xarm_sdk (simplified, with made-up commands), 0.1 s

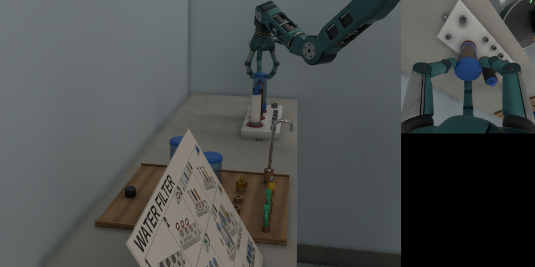R 541 -314 173, 0 0 -100, -43 90 0, 51, tips 0 -34 151, 29 17 152, -29 17 152. Base. Camera -17 1489 554, 38 -87 -31, -91 -41 1
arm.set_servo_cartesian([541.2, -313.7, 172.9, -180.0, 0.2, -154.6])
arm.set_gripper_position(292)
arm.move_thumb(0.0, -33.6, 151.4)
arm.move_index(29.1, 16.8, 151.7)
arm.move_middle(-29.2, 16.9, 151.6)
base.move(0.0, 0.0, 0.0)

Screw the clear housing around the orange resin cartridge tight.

arm.set_servo_cartesian([541.4, -313.4, 173.4, -180.1, -0.1, -181.1])
arm.set_gripper_position(205)
arm.move_thumb(0.0, -25.8, 148.7)
arm.move_index(17.1, 9.4, 147.8)
arm.move_middle(-18.0, 10.3, 147.8)
base.move(-0.1, 0.0, 0.0)
